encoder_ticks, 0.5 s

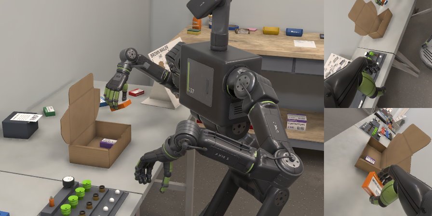R joints -36 35 66 130 88 -96 -37, 220 -424 968, 2 0 -100, 84 55 1, 49, tips 15 11 124, 21 75 125, 4 74 126, -13 70 122, -28 70 109. L joints 29 58 -19 114 89 -79 -48, 422 250 977, 18 2 -98, -19 98 -2, 52, tips 15 -13 124, 21 -81 125, 4 -80 125, -12 -81 121, -28 -83 109. Torso joints 451. Base. Camera 1034 1321 1704, -47 -80 -36, -86 50 1
1640,2451,2794,3530,3052,961,1623,49,15,11,124,21,75,125,4,74,126,-13,70,122,-28,70,109,2377,2707,1828,3341,3060,1152,1507,52,15,-13,124,21,-81,125,4,-80,125,-12,-81,121,-28,-83,109,451,0,0,2048

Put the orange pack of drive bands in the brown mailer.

1752,2586,2537,3579,3007,1053,1739,34,15,35,120,21,63,123,4,65,123,-12,67,121,-28,70,109,2377,2707,1829,3341,3060,1153,1506,52,15,-13,124,21,-81,125,4,-80,125,-12,-81,121,-28,-82,109,451,0,0,2048
